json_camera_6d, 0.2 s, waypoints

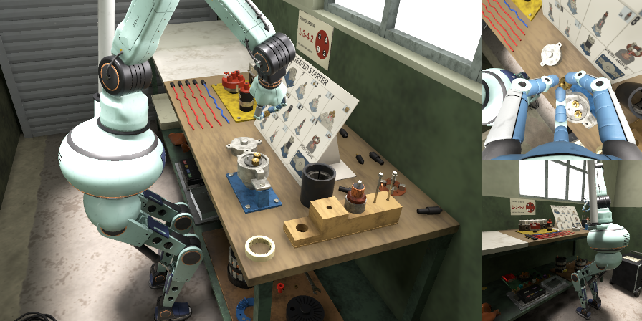R 69 -143 1139, -2 39 92, 50 80 -32, 15, tips 0 -14 144, 15 6 146, -15 6 146. Base. Camera 1509, 0 -84 -55
{"arm": {"position": [0.069, -0.143, 1.139], "rotation": [0.865, -0.455, 0.213, 0.502, 0.803, -0.322], "gripper": 0.015, "thumb": [0.000, -0.014, 0.144], "index": [0.015, 0.006, 0.146], "middle": [-0.015, 0.006, 0.146]}, "base": [0.000, 0.000, 0.000]}

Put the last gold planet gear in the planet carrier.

{"arm": {"position": [0.059, -0.126, 1.132], "rotation": [0.953, -0.303, -0.011, 0.279, 0.890, -0.361], "gripper": 0.001, "thumb": [0.000, -0.014, 0.145], "index": [0.010, 0.005, 0.144], "middle": [-0.008, 0.005, 0.144]}, "base": [0.000, 0.000, 0.000]}
